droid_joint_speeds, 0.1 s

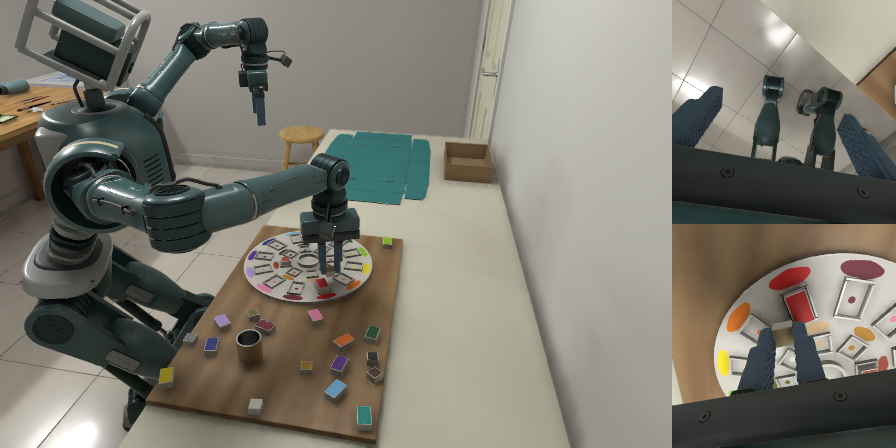R joints 111 60 -111 96 -80 86 -52, 474 -336 63, 1 -1 -100, -100 6 -1, 18. L joints 134 37 -103 101 -54 98 -117, 391 145 251, 0 0 -100, 0 -100 0, 110. Torso joints 255. Base. Camera 290 -1117 607, 21 85 -48, 97 -24 1

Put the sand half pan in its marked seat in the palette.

[-0.03, 0.06, 0.03, 0.47, -0.06, -0.09, 0.35, 0.87, 0.00, 0.00, 0.00, 0.00, 0.00, 0.00, 0.00, 0.00, 0.000, 0.000, 0.000, 0.00]
